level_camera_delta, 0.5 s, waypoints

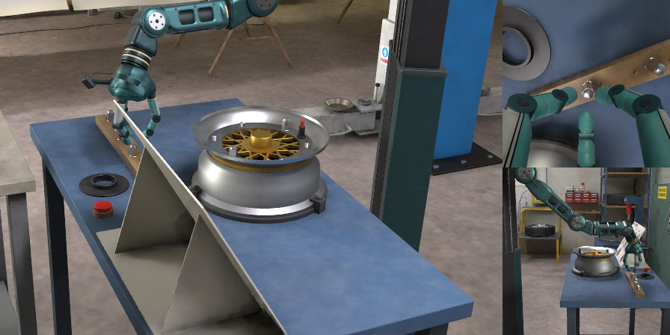R -223 742 1662, 0 100 0, 46 0 89, 24, tips 0 -21 152, 18 10 152, -17 10 152. Base. Camera 813, 2 44 90, 100 -4 0

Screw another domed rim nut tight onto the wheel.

R500528503500500500501t500500500i500500500m499500500 B500500500
